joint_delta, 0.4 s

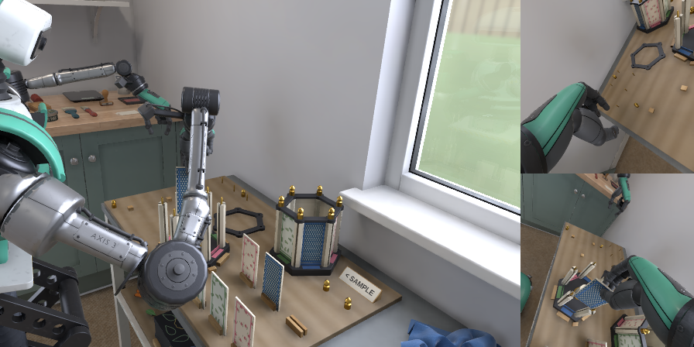R joints 59 31 -33 120 78 -93 -6, 415 -32 276, 0 6 -100, 29 96 6, 0, tips 16 43 123, 21 57 124, 4 56 125, -10 40 66, -21 39 59. L joints 133 94 -116 103 102 -64 -21, 471 423 237, -1 0 -100, -88 48 1, 20, tips 15 -22 124, 15 -72 125, 6 -43 74, -9 -40 66, -22 -39 59. Torso joints 232. Base. Camera 119 -873 637, 46 80 -38, 87 -48 4

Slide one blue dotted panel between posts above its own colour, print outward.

R483506495505490512492500t501510496i500495498m500495498r500500500l500500501 L500500500500500500500499t500499500i500500500m500500500r500500500l500500500 B500500500
